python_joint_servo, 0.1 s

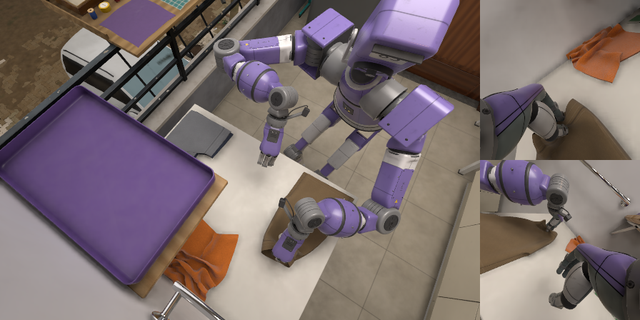R joints 114 42 -76 138 60 -83 55, 415 -33 942, 4 -7 -100, 79 61 -1, 40, tips 15 19 124, 21 74 125, 4 75 126, -13 75 121. L joints 69 33 -30 106 18 -96 49, 582 224 837, 0 1 -100, -94 -34 0, 0, tips 15 -33 125, 22 -49 125, 4 -48 126, -13 -47 122. Torso joints 350. Base. Camera 716 198 1739, -24 -32 -92, -79 62 -1
right.servo_j([1.994, 0.729, -1.328, 2.401, 1.043, -1.453, 0.958])
right.gripper.move(0.040)
right.move_thumb(0.015, 0.019, 0.124)
right.move_index(0.021, 0.074, 0.125)
right.move_middle(0.004, 0.075, 0.126)
right.move_ring(-0.013, 0.075, 0.121)
left.servo_j([1.198, 0.574, -0.529, 1.855, 0.321, -1.683, 0.857])
left.gripper.move(0.000)
left.move_thumb(0.015, -0.033, 0.125)
left.move_index(0.022, -0.049, 0.125)
left.move_middle(0.004, -0.048, 0.126)
left.move_ring(-0.013, -0.047, 0.122)
torso.move(0.350)
base.move(0.000, 0.000, 0.000)

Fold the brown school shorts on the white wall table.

right.move_middle(0.004, 0.075, 0.125)
left.servo_j([1.215, 0.578, -0.522, 1.912, 0.321, -1.741, 0.862])
left.move_thumb(0.017, -0.054, 0.118)
left.move_index(0.020, -0.039, 0.121)
left.move_middle(0.005, -0.041, 0.122)
left.move_ring(-0.013, -0.046, 0.122)
